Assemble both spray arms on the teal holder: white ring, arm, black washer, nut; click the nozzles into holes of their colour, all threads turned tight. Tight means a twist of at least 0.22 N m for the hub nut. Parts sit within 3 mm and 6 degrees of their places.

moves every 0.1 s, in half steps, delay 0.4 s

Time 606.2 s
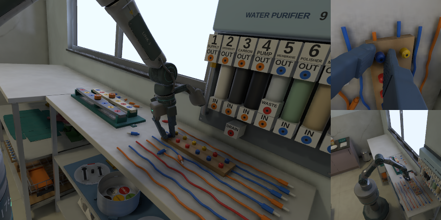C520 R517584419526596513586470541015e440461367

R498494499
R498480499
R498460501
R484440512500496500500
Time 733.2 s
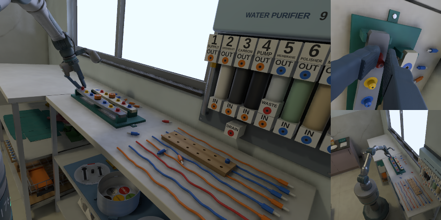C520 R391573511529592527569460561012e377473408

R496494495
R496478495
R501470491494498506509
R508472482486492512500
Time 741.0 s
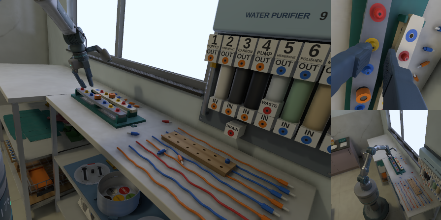C520 R408567498523595521570469564028e386464400

R609494418498516499500
R609496417498516499500
R609498417500516500500
R609498418500516500500
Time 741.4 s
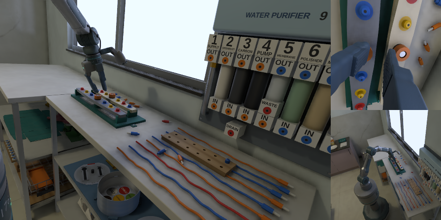C520 R434565479524595519577469556027e398454388

R608498417498518499500
R609498418498518499500
R607500417498518499500
R610500417498518499500
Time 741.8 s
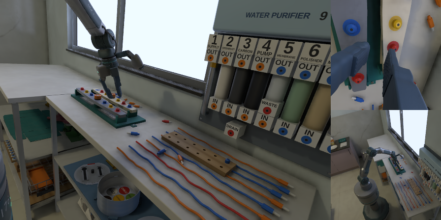C520 R454565464525595517582470548027e405451382

R608502418498518499500
R609502418500518500500
R608502417500518498500
R609502416500518498500
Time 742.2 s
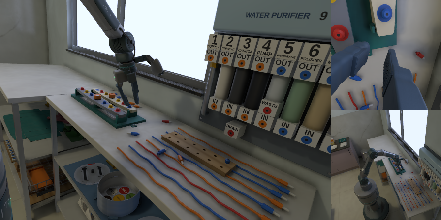C520 R477565448527596513588470538027e414450375

R607504417498518498500
R608506418498516500500
R609506419498516500500
R609506418500516498500
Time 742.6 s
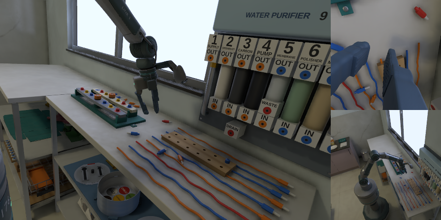C520 R503567429528596509592471525027e427452368

R607508417500514498500
R606508418500514498500
R608510418498514498500
R606514419498512498500
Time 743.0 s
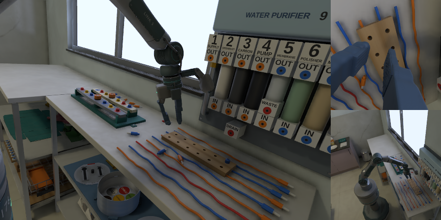C520 R523568414528596505595472515027e436456365

R605518420500510498500
R592522431500508498500
R569524448500506498500
R539520471500504498500
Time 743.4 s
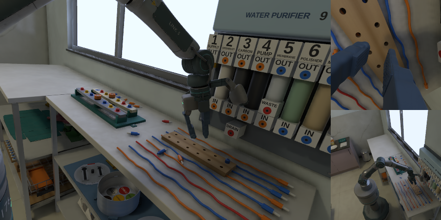C520 R549571396528596502596472505027e453467358

R515508490
hold
hold
hold
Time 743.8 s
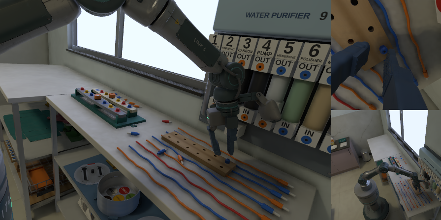C520 R564576384528596501596472501027e463478354

hold
hold
R496496503
hold
